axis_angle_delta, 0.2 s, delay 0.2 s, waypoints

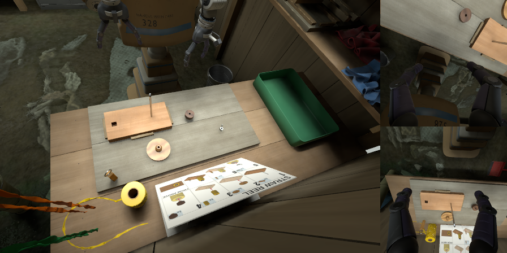R 337 -234 1091, 0 0 -100, 0 100 0, 126, tips 0 -74 146, 0 74 147. L 424 54 1047, 4 -8 -100, 42 -90 9, 92, tips 0 56 146, 0 -52 147. Base. Camera 957 -260 1558, -39 30 -87, 35 92 16

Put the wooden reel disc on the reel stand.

right position: 0.0 -0.1 0.0; rotation: -0.95 -0.32 -0.03 0.1
left position: 2.5 -1.4 -5.7; rotation: -0.26 0.05 0.96 33.2; gripper: 6.5; thumb: 0.0 -1.2 0.0; index: 0.0 1.6 0.0
